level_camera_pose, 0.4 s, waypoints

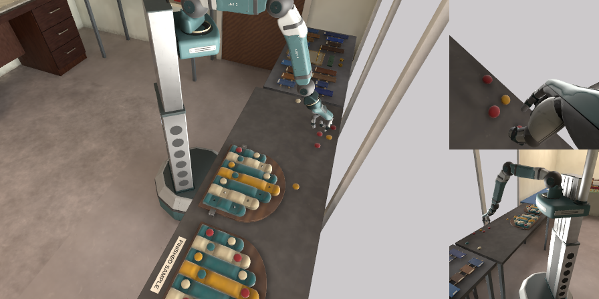R 471 919 978, 0 100 0, 93 0 -38, 22, tips 15 21 124, 15 73 126, 6 43 74. Base. Camera 997, 2 74 67, 100 -2 0
R618730494500600500593500462022t500500500i500500500m500500500 B500500500

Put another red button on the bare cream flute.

R624739502500600500594500467022t500501500
